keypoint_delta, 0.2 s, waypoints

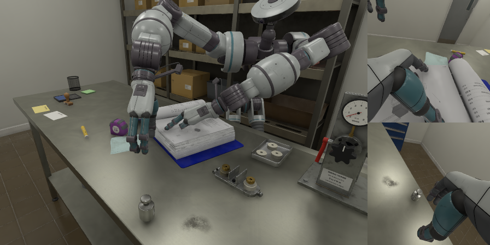R -106 312 570, 1 100 1, -16 1 -99, 71, tips 21 12 154, 30 103 155, 6 103 154. L -4 396 864, -44 68 58, 77 -4 64, 84, tips 23 14 152, 30 -130 154, 8 -50 80. Camera 477, 0 41 91, 100 -1 0

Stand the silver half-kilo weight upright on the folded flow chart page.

R506519448502500493493499504t500500500i500500500m500500500 L500501500496500497503499503t499499500i500500500m500500500
